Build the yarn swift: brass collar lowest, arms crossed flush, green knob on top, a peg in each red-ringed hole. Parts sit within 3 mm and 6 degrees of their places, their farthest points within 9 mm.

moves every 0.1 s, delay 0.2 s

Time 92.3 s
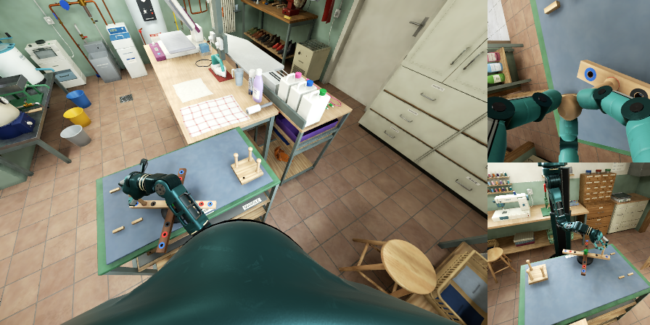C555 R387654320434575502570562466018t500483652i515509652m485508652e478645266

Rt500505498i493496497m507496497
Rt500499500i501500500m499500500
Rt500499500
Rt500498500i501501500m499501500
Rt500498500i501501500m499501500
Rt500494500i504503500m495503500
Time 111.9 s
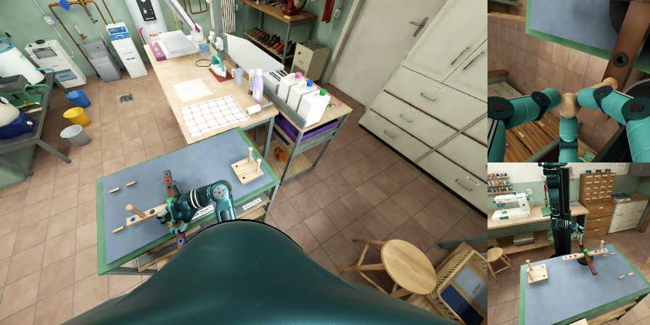C555 R433653290441576473578562502022t500481652i517510652m483510652e496650249

Rt500491500i508504500m492505500
hold
Rt500496500m496502500
hold
hold
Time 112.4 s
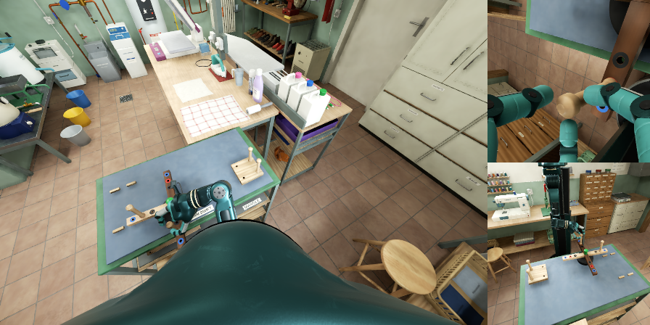C555 R433653290441576473578562503040t500472652i525514652m476514652e496650249

R502498501
R504495502
R509491505
R519488511500503500500
R529488520500507500500
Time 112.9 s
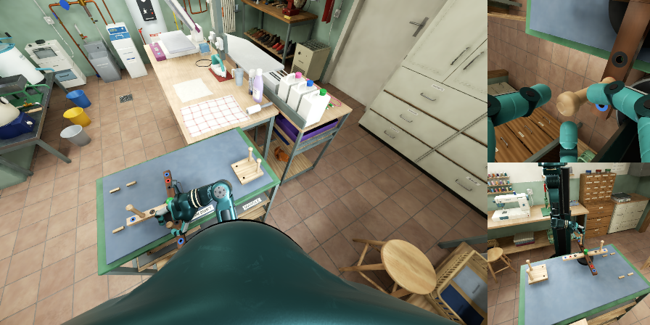C555 R434652291441576473578562503040t500472652i525514652m476514652e496649251

R538492528500512500500
R542498533500515500500
R544501535500516500500
R544502536500516500500
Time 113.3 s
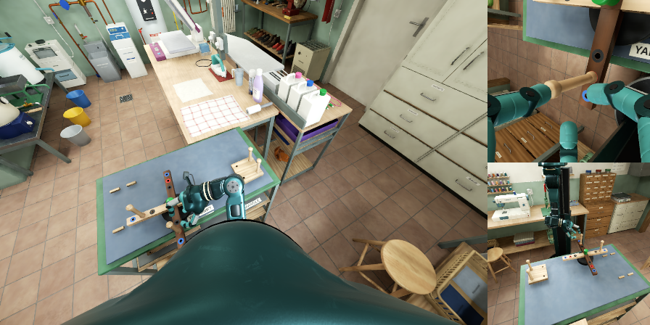C555 R447648300437575480578563493040t500472652i525514652m476514652e498649254

R544502536500517499500
R545503536500517499500
R545503536500517499500
R544502536500517499500
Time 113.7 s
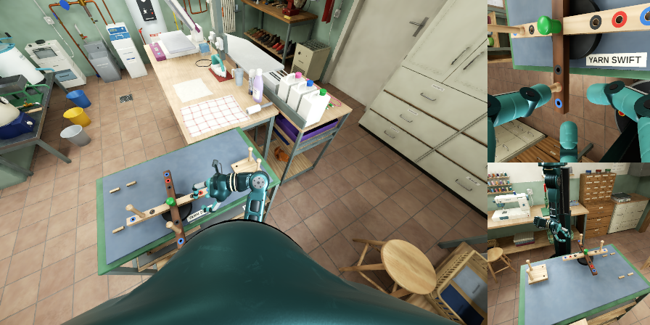C555 R465649315434575495574563475040t500472652i525514652m476514652e501649258

R544502536500517499500
R544502536501517500500
R544502536501517500500
R543502536500517499500
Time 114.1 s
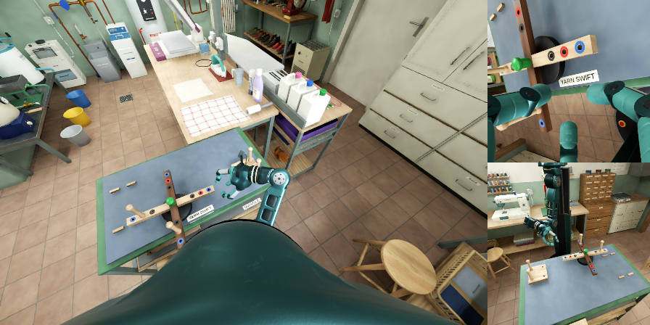C555 R486650331435575513564563456040t500472652i525514652m476514652e507647264

R543502535500517499500
R543502535501517499500
R544502535501517499500
R543502535500517499500
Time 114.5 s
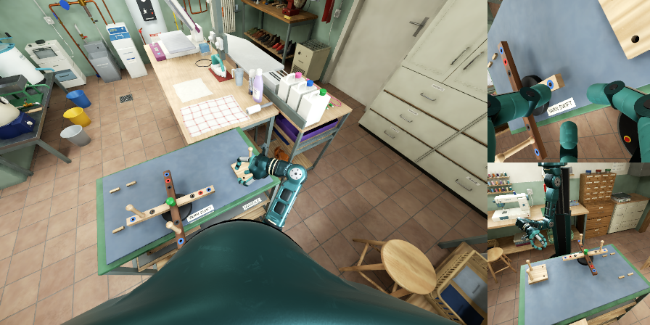C555 R502650344439575526554563444040t500472652i525514652m476514652e514644270

R540503534500516500500
R535505530500514500500
R522508521501511499500
R510510512501507499500
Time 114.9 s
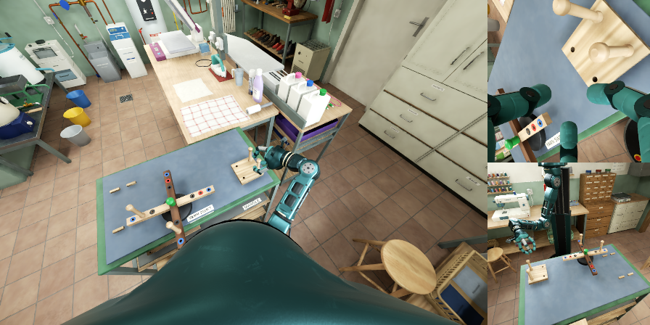C555 R520651359447575539540563433040t500472652i525514652m476514652e520641275

R501507505
R500503501
hold
R500500500
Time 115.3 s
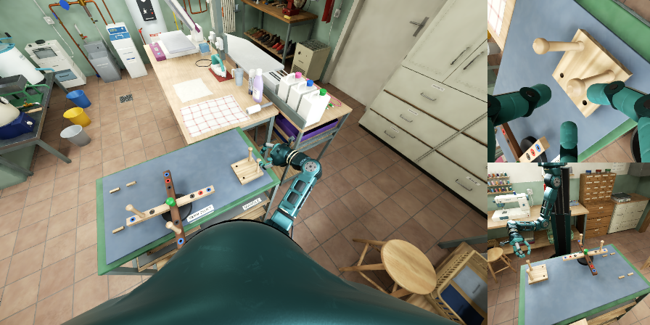C555 R524655364451575544534563431040t500472652i525514652m476514652e521641276

R499500500t500502500i499499500m502499500
R498504501i497498499m503498499
R495510503499501499500t500509497i489494496m512493495
R492517505t500499500i501500500m501500500
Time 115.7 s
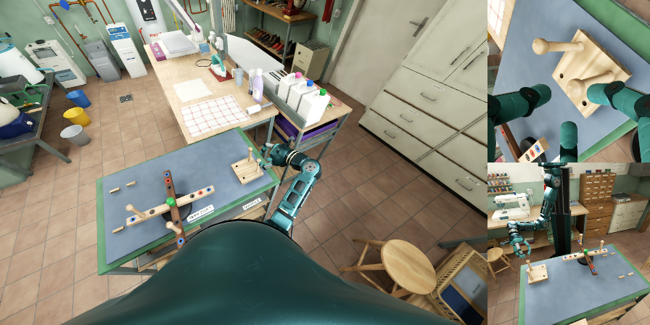C555 R524655364451575544534563431038t500473652i524514652m477513652e520641275

R490521507t500506498i494496498m507496498
R492520507t500496502i504502503m495503503
R494514505
R497507502
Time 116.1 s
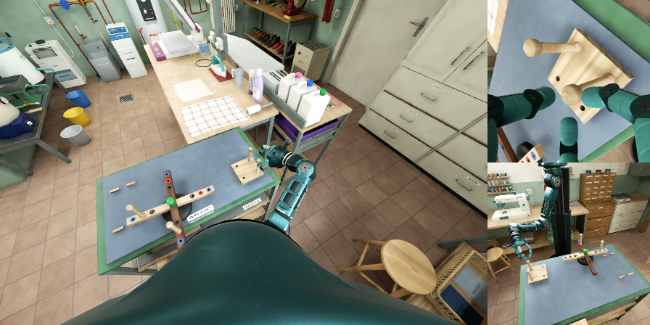C555 R521662366452576544534562430027t500477651i519511650m482510650e518641275

hold
hold
hold
hold
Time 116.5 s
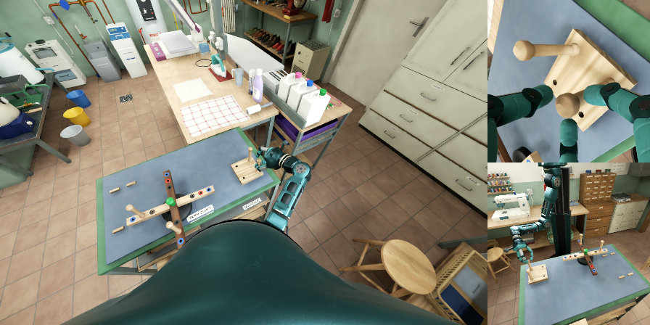C555 R520665367452576544534562430035t500474652i522513653m478513653e518642275

Rt500503500i497498500m502499500
Rt500505500i495497500m504497500
Rt500505500
Rt500505500i495497500m505497500
Rt500505500i495497500m505497500
Rt500505500i495497500
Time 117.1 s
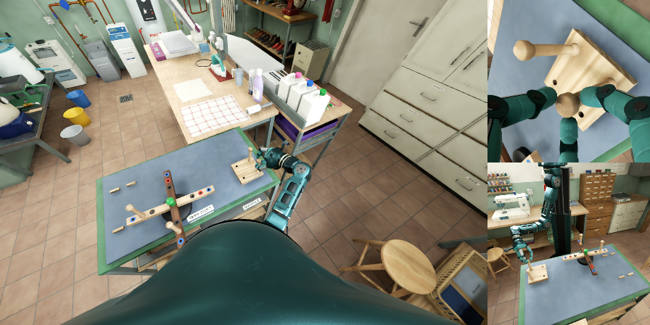C555 R520665367452576544534562430024t500480652i517510653m483510653e518642275

Rt500501499i498499499m501499499
Rt500509495i488493493m511493493
Rt500517491i478488486m521488486
Rt500522488i472484480m527484481
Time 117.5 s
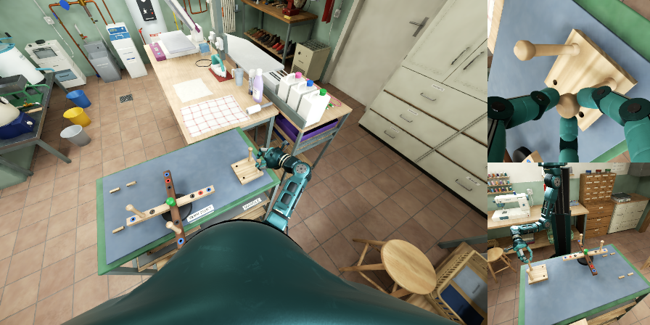C555 R520665367452576544534562430020t500481652i515509653m484509652e518642275

R500499500m526485482
R500495500
R500488500i474485481
R499479500
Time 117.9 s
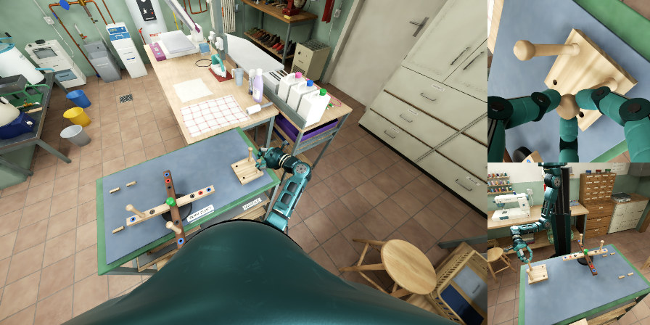C555 R520664367452576544534562430018t500482652i514508652m485508651e518642275

R495472500
R482476497500498500500
R468484494500496500500
R454490492500495500500
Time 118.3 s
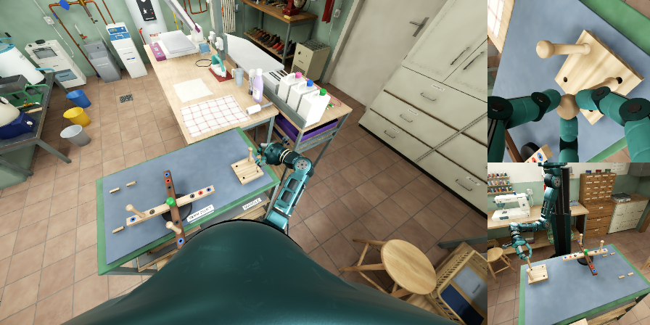C555 R515654366451576543536562430018t500482652i514508652m485508651e517641276

R447491491500495500500
R444492490500494501500
R444492491500493501500
R445492491500494500500
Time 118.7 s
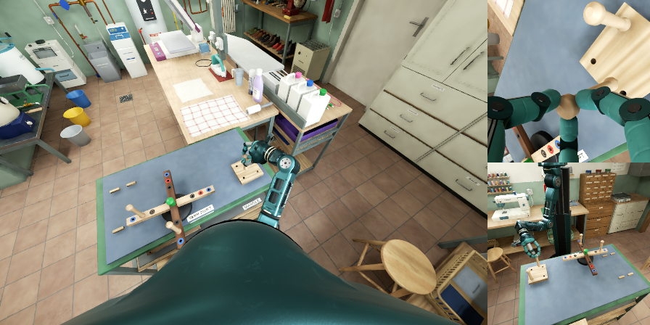C555 R494650363448576539541562433018t500482652i514508652m485508651e510644273

R445492491500494500500
R445492490500494501500
R444492490500494501500
R444492490500494501500
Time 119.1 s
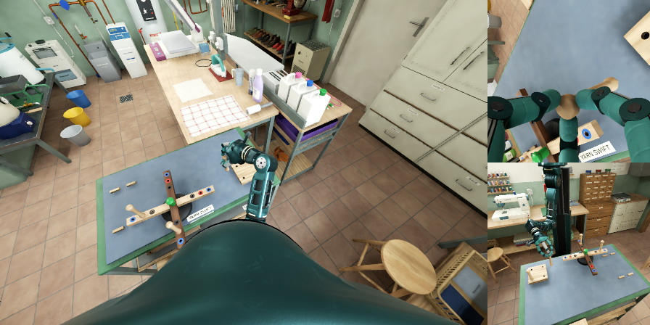C555 R474647359445576535546562436018t500482652i514508652m485508651e502645271

R445491491500494500500
R445491491500494500500
R445492491500493501500
R445492491500493501500
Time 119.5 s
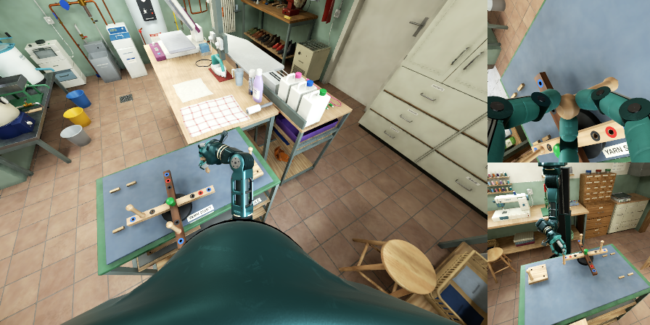C555 R450644356443576530551562440018t500482652i514508652m485508651e496645272

R445492490500494500500
R445491490501494500500
R445492490500494501500
R448493492500494501500
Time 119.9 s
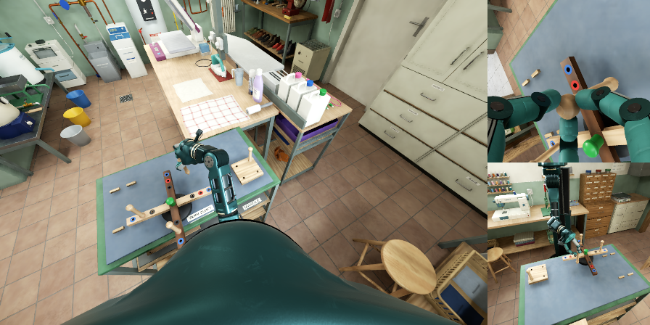C555 R427641352440576524556562445018t500482652i514508652m485508651e488644275

R455496492500495501500
R469502495500497500500
R483506497500498500500
R494506498
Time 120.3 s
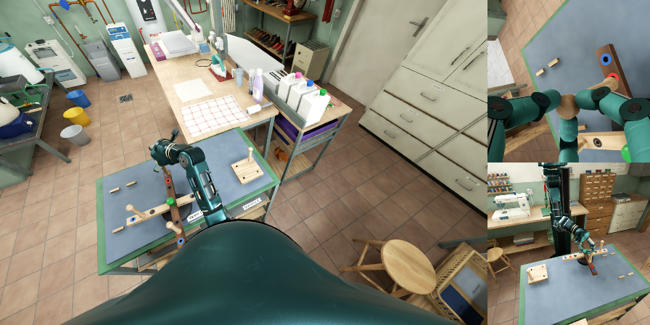C555 R409639349438576520560562449018t500482652i514508652m485508651e481641278

Rm525485483
R501500500
hold
hold
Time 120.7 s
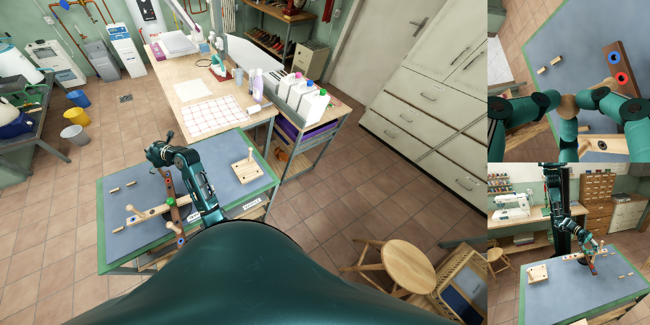C555 R407641349438576520560562450018t500482652i514508652m485508651e480641278

hold
R500506501500500501500
R500513501499500501500
R500519500498500501500
R500519500499500502500
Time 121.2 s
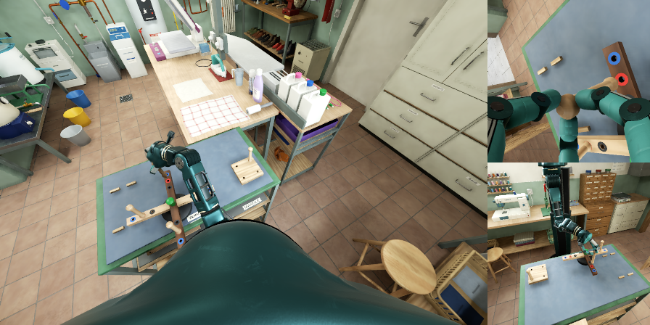C555 R407644349437576519560562449018t500482652i514508652m485508651e481642277

R500516501499500501500
R500511501499500500500
R499507502498500499500
R498507503497500499500i474484481m524484483
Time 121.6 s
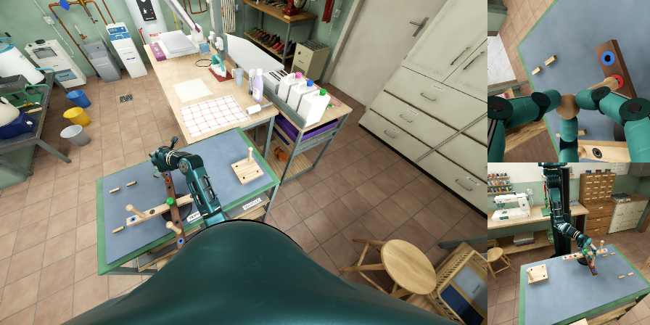C555 R407650349436575518559562448018t500482652i514508652m485508651e482642275

R498507504497500499500m524484483
R499506503498500499500m524484483
R499504502499500499500i474484482m524484484
Ri474484482m524484484
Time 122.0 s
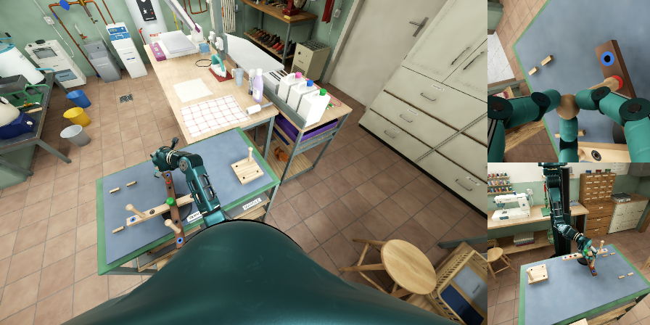C555 R406652350437576515559560446018t500482652i514508652m485508651e481642277

Ri474484482m524484484
R500503500i474484482m524484484
Ri474484482m524484484
R500506500i474484482m524484484
R500509500499500499500i474484482m524484484
R500512500i475484482m524484484
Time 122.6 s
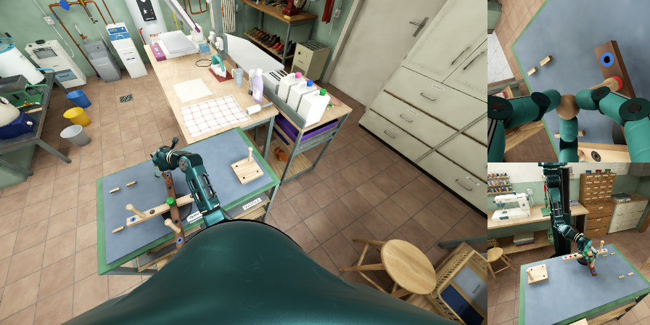C555 R406653351437576515560559446018t500482652i514508652m485508651e481642277

R499514501t500521488i475484482m524484484
R499515501i475484482m524484484
R499514500499500499500i475484482m524484484
Ri475484482m524484484
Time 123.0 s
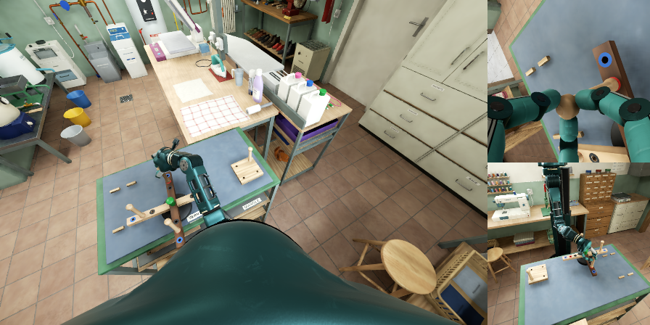C555 R406656351437577514560559445018t500482652i514508652m485508651e481642277

R500509500i475484482m524484484
Ri475484482m524484484
Ri475484482m524484484
R499508500i475484482m524484484
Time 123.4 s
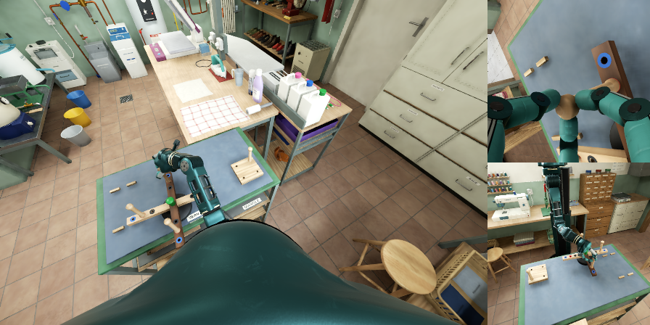C555 R406656352437576514559559445018t500482652i514508651m485508651e481642278

R500505499500500500500i475484482m524484484
R500501498502500501500i475484482m524484484
R501498497503500501500t500522488i475484482m524484484
R501496496504500502500i475484482m524484484
R502495495504500502500i475484482m524484484
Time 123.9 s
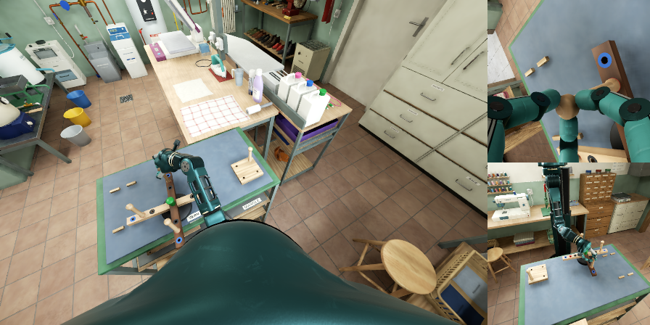C555 R406656351436576515559560446018t500482652i514508652m485508651e482642276

R502495496504500502500i475484482m524484484
R501497497i475484482m524483484
Ri475484482m524483484
Ri475484482m523483484
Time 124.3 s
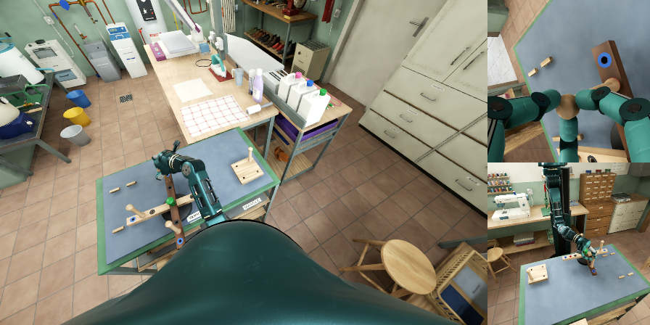C555 R407654349435573519557565449018t500482652i514508652m485508651e483644273

Ri475484482m523483484
Ri475484482m523483484
Ri475484482m523483484
Rt500516492i482488488m517488489
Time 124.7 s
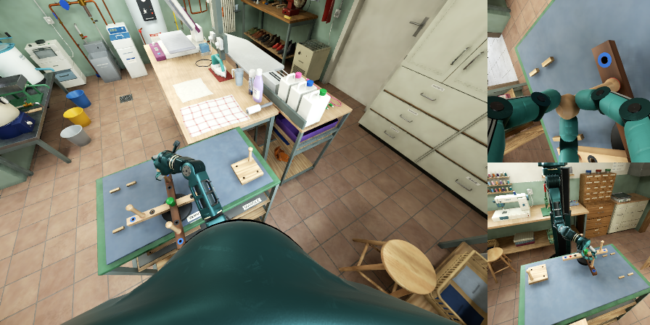C555 R407654349435573519557564449018t500482652i514508652m485508651e483644273

Rt500505498i494496497m505496497
Rt500499500i501500500m499500500
Rt500499500
Rt500498500i501501500m499501500
R500500500t500498500i501501500m498501500
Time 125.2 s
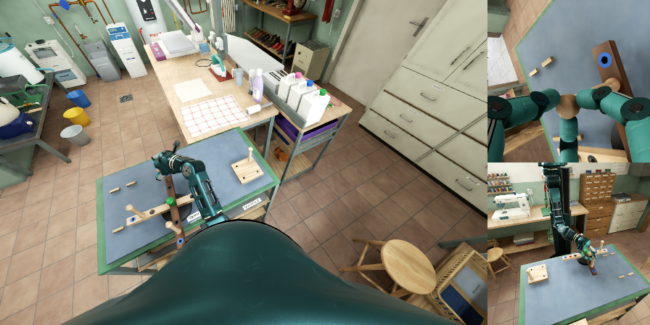C555 R407654349435573519557565449022t500480652i516509652m483510652e483644273

Rt500494500i507504500m494503500
Rt500492500i508505500m492505500
Rt500494500m494504500
hold
hold
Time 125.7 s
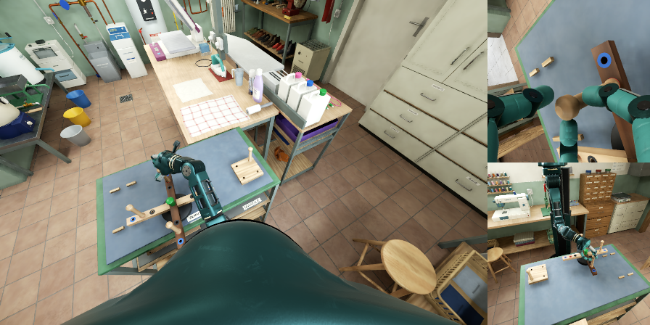C555 R407654349435573519557565449038t500472652i523513652m477513652e483644273

R501499500
R502498500
R504495499
R509492498
R521488500
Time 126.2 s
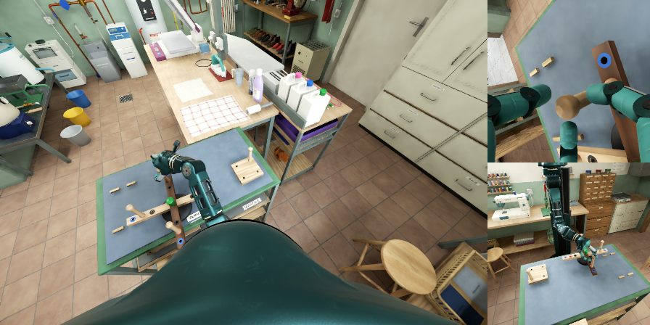C555 R408653349435573519557565449040t500472652i524514652m476514652e484644273

R533487504500502500500
R544492511500503500500
R551498516500504500500
R553501518500505499500
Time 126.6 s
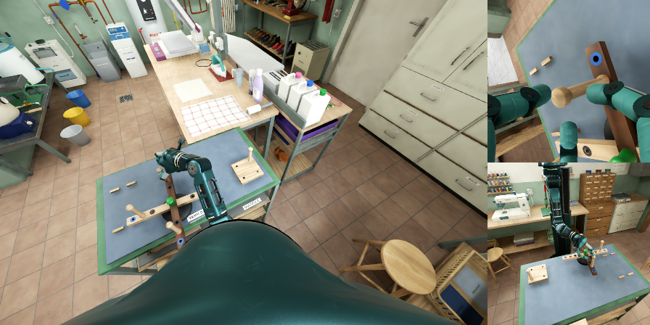C555 R417649349435573521556565449040t500472652i524514652m476514652e488645272

R553501518500505499500
R553501519500505499500
R553502519500505499500
R553502519500505499500
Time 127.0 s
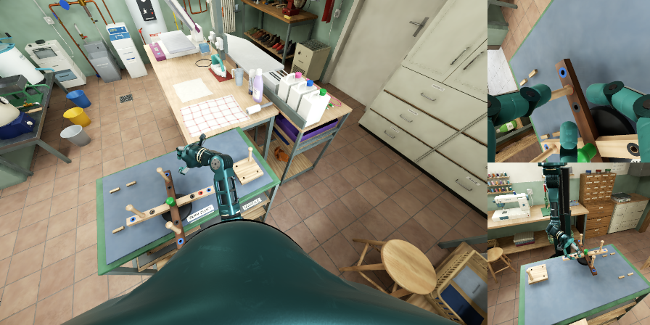C555 R442649357437573526553564445040t500472652i524514652m476514652e494645273

R553502519500505499500
R553501519500505499500
R552501518500505499500
R552501518500505499500
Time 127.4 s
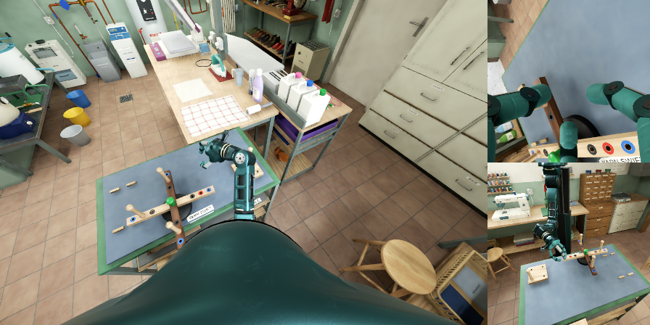C555 R464650365440574530549564441040t500472652i524514652m476514652e501643277

R553501518500505499500
R553501519500505499500
R552501519500505500500
R552502519500505500500
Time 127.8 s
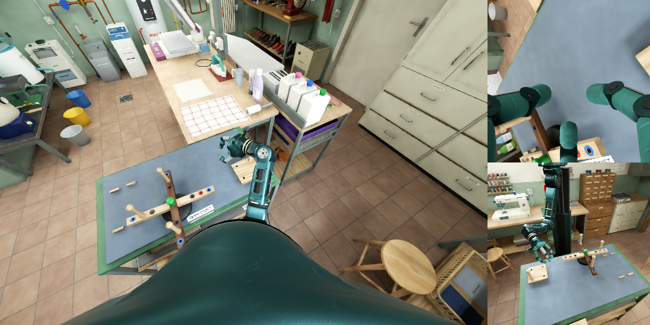C555 R486650372442574534545564438040t500472652i524514652m476514652e509640282

R552502518500505499500
R548503517501504499500
R541505515501504499500
R526508510500503499500
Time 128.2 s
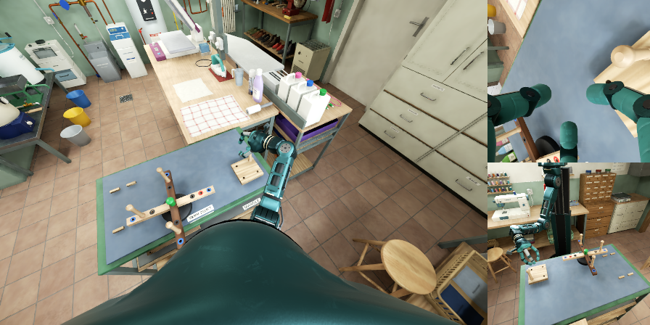C555 R505651379445574538542564435040t500472652i524514652m476514652e519635288

R512509506
R502507503500501499500
hold
hold
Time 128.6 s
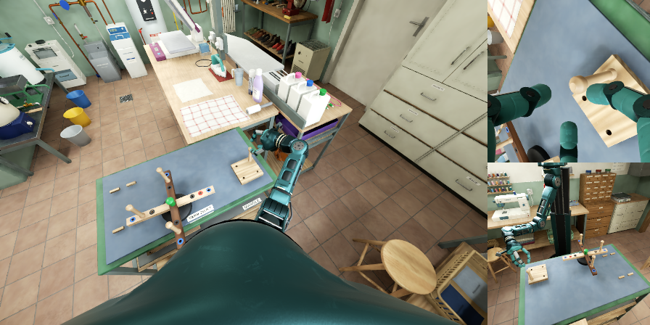C555 R515655383446575539540564434040t500472652i524514652m476514652e522632291

hold
R499505501t500502500i498499500m502499500
R496510503t500504499i495497498m505497499
R492517505t500501500i499499500m501500500
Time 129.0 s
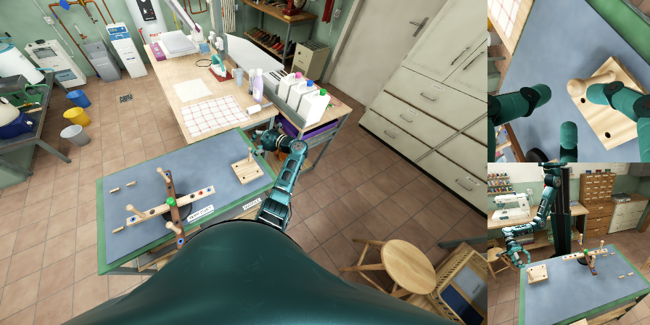C555 R514655383447575540540564434040t500472652i524514652m476514652e522632291

R490521506500501500500t500504499i495497498m505497498
R491519506t500509497i489494496m511494496
R493514504t500501500i498499500m502499500
R497507502t500496501i504502502m496502502
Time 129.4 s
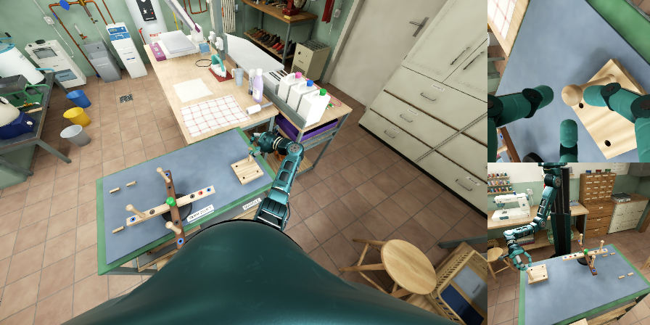C555 R512662385447575540540564434032t500476652i521512651m480512651e520633291

hold
hold
Rt500499501
hold
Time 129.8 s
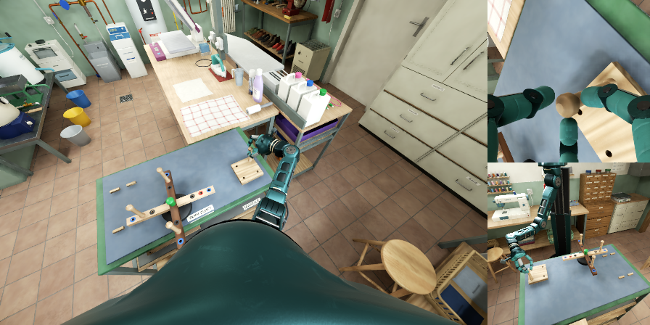C555 R510665386447575540540564434034t500474652i521512652m479512652e519633291

Rt500503500i497498500m503498500
Rt500505500i496498500m504498500
Rt500505500
Rt500505500i496498500m504498500
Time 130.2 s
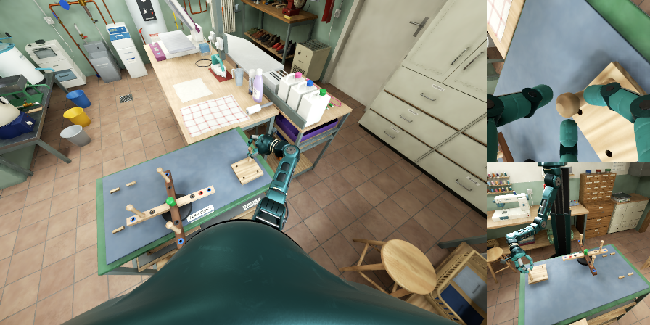C555 R510664386447575540540564434031t500476652i520512652m480512652e519633291

Rt500505500i496498500m504498500
Rt500505500i496498500m504498500
Rt500505500i496498500m504498500
Rt500502499i498499499m502499499
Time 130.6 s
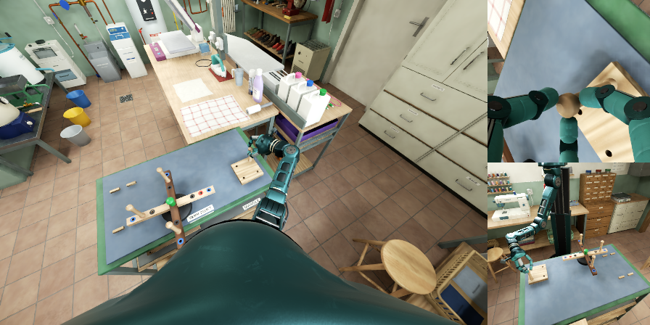C555 R510664386447575540539564434022t500481653i517510652m483510652e519633291

Rt500510495i487493493m513492493
Rt500518490i477487485m523487485
R500499501t500522487i473485481m527484481
R500493500
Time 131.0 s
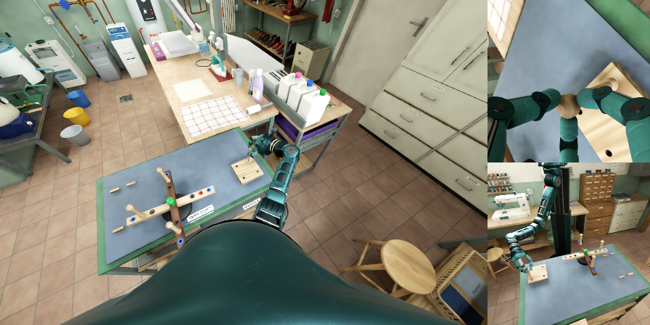C555 R510664386447575540539564434018t500483652i515509652m485509652e519633291

R500486500
R499476499t500520489
R494472495500499500500
R483476484
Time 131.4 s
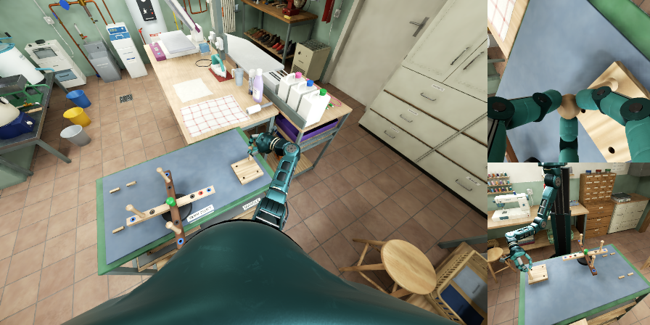C555 R510659386447575540539564434017t500484652i515508651m485509652e519632291

R471484473500498500500
R463488466500498500500
R459488463500497500500
R458488461
